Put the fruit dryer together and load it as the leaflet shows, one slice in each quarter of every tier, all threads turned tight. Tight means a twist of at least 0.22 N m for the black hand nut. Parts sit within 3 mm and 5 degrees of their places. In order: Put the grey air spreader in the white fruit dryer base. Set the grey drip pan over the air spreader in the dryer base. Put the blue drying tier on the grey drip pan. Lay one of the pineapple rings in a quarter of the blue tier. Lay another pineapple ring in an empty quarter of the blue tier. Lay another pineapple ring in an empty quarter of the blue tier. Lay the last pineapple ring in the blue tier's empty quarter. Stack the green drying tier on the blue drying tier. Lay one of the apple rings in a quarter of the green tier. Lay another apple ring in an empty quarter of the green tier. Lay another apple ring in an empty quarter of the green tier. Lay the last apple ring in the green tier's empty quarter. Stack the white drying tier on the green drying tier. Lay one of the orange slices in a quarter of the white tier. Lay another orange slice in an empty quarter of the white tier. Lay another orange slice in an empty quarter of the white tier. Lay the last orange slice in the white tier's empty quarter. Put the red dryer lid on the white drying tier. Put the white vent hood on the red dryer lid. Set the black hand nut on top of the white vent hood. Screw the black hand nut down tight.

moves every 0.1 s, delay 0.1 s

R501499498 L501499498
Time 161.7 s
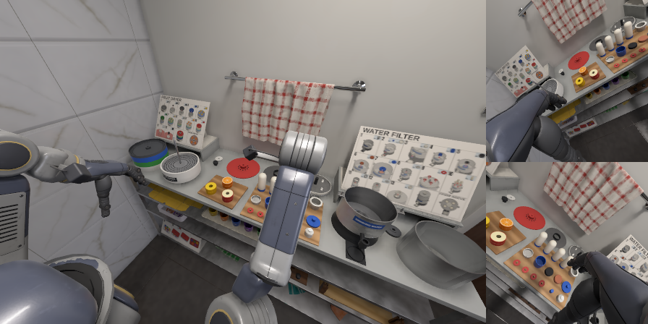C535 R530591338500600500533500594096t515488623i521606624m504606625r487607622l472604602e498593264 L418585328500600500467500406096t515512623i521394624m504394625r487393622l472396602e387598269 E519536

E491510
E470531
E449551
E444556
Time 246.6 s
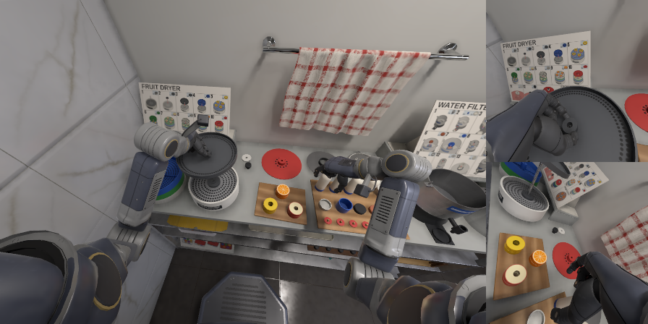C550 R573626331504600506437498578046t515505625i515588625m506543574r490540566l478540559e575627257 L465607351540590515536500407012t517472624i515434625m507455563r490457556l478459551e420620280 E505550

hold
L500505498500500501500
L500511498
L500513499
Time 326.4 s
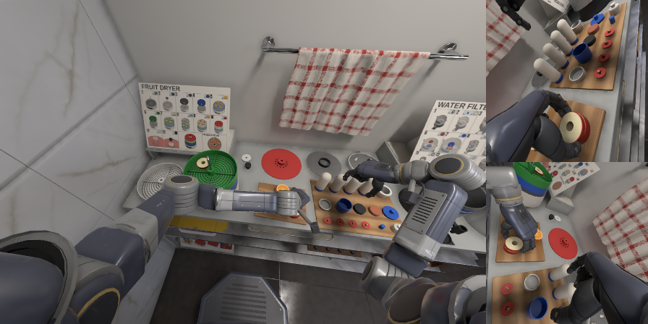C550 R599626327504600506438498578046t515505625i515589625m506543574r490540566l478539560e584623256 L552664323497600507422502437052t515488624i524422625m507421625r491460563l479461557e454603306 E505550

Ll500499498
Lr499500497l500500498
L499498499
L499489499r500499498l500499498
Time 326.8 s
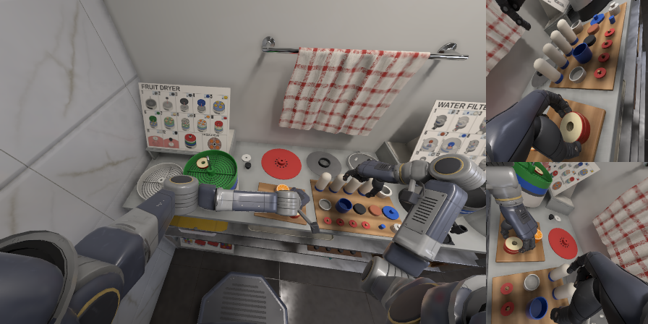C550 R599626327504600506438498578046t515505625i515589625m506543574r490540566l478539560e584623256 L552664323497600507422502437050t515488624i524423625m507422625r490460560l479460554e454603306 E505550

L499477499t500494500l500499499e499489508
L499464499t500495500i499503500m500502499e499484511
L498455500l500500501e499482512
L493451501r499499501e495481512
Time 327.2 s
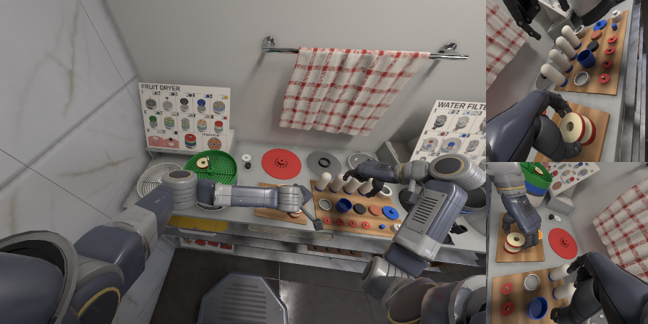C550 R599626327504600506438498578046t515505625i515589625m506543574r490540566l478539560e584623256 L552652323497600507422502437051t515488625i524423625m507423625r490459558l479459553e453597311 E505550

L486452502t501494500e490481511
L476457503t501493500i500504500e481484509
L467464506t501492500i500505500m500503500r500500499l500500499e472488507
L458473508t500492499i500505499e463492503
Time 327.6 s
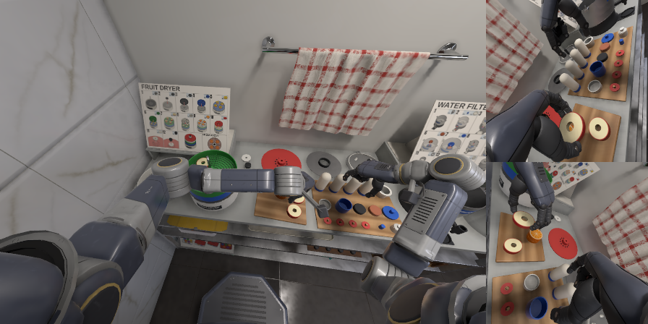C550 R599626327504600506438498578046t515505625i515589625m506543574r490540566l478539560e584623256 L546634324497600507422502437051t515488625i523422626m507422625r490458559l478459554e448592314 E505550

L453482508e457496498
L451488509t500494499e454499492
L450492509i500503500e453502487
L449494509t501495500m499502500r500500501l501500501e453500484
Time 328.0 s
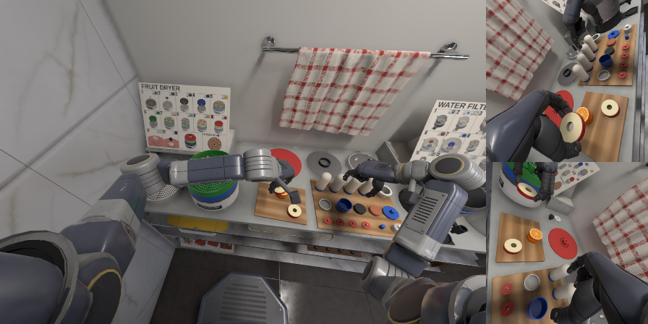C550 R599626327504600506438498578046t515505625i515589625m506543574r490540566l478539560e584623256 L527625328497600507422502437050t515488624i524423625m507423625r490458558l478459553e430590313 E505550

L449494509e453500480
L450494510t500496500r500500502l501500502e456498477
L450495509e459497474
L450497509e460498470
